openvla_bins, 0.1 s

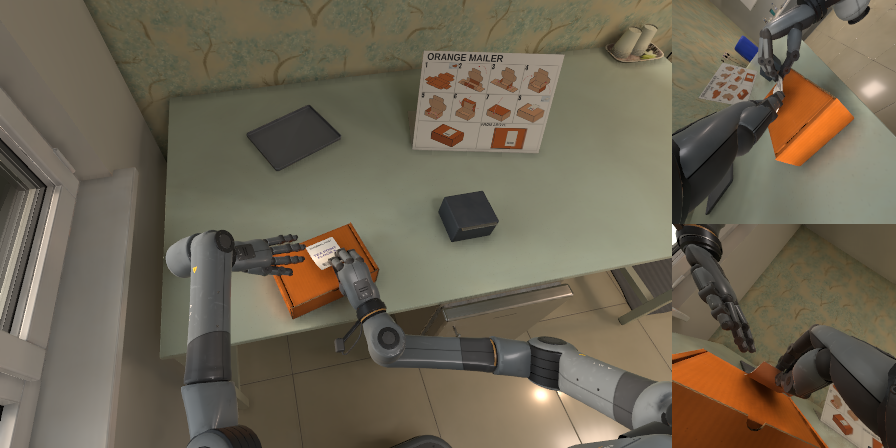R -1 93 910, -36 -30 89, -18 -91 -38, 0, tips 17 41 122, 24 52 124, 6 54 124, -13 49 120. L -175 110 924, -1 37 93, -92 36 -15, 27, tips 58 -103 74, 33 -140 100, 6 -153 102, -22 -144 97. Base. Camera 1938, 2 -55 -84

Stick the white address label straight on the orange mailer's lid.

129 131 132 128 128 128 0 128 128 128 128 128 128 128 128 128 128 128 128 139 125 139 128 128 128 71 128 128 128 128 128 128 128 128 128 128 128 128 128 128 128
